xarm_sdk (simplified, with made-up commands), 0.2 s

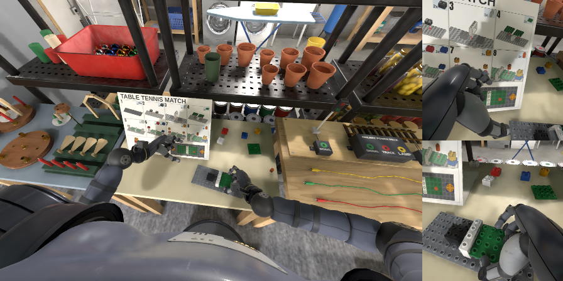R 365 -2 790, 2 58 -81, 100 -5 -1, 37, tips 18 11 112, 16 80 111, 6 46 63, -10 43 56, -22 42 51. L 415 225 893, 16 -73 -67, -98 -22 0, 55, tips 15 1 124, 15 -94 126, 6 -44 74, -10 -40 66, -21 -39 60. Camera 118 15 1456, 55 12 -83, 22 -98 0
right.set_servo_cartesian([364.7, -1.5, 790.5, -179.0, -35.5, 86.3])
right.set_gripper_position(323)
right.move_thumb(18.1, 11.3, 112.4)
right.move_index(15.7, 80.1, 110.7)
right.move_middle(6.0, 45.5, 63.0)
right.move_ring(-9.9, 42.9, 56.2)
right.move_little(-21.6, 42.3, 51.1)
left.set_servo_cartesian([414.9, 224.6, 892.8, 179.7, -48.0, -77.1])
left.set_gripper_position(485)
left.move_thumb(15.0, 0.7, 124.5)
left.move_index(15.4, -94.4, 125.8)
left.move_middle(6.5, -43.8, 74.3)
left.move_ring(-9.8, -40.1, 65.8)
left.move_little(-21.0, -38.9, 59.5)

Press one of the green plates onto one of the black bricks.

right.set_servo_cartesian([363.6, -2.0, 779.0, -180.7, -35.2, 87.3])
right.set_gripper_position(193)
right.move_thumb(17.4, 28.7, 109.4)
right.move_index(17.3, 65.5, 107.3)
right.move_middle(6.0, 45.1, 63.4)
right.move_ring(-10.0, 43.1, 56.8)
right.move_little(-21.5, 41.8, 51.5)
left.set_servo_cartesian([415.8, 224.8, 892.0, 179.6, -48.1, -77.1])
left.set_gripper_position(486)
left.move_thumb(15.2, 0.6, 124.4)
left.move_index(15.5, -95.0, 125.8)
left.move_middle(6.5, -43.9, 73.8)
left.move_ring(-9.9, -40.6, 64.9)
left.move_little(-20.7, -38.7, 59.6)
